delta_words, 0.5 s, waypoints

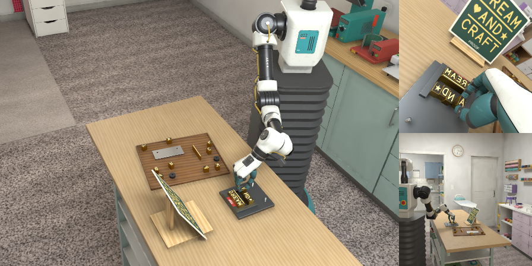R 219 1154 1157, -1 100 -1, -89 -1 -45, 7, tips 19 32 124, 17 63 125, 7 45 63, -10 43 56, -22 42 51. Base. Camera 1204, 3 61 79, 100 -4 0

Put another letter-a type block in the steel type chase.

R down 8 near 9 tipaway 0 close 7t501525490i503473488m500500500r500500500l500500500 B500500500
